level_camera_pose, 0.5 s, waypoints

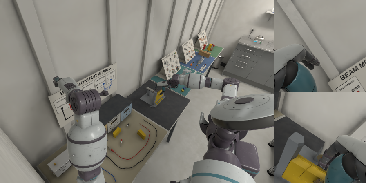R 319 999 1206, -2 100 1, -80 -2 60, 19, tips 21 38 153, 29 76 154, 6 77 154. L -292 503 542, -39 85 36, 62 53 -57, 119, tips 21 14 152, 30 -130 154, 6 -130 154. Base. Camera 1113, 5 64 77, 100 -9 0
R580750551498600501420498560019t500500500i500500500m500500500 L427626385461585536562553443119t500500500i500500500m500500500 B500500500

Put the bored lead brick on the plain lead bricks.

R580749551498600501420498560022t500498499i500502500m500502500
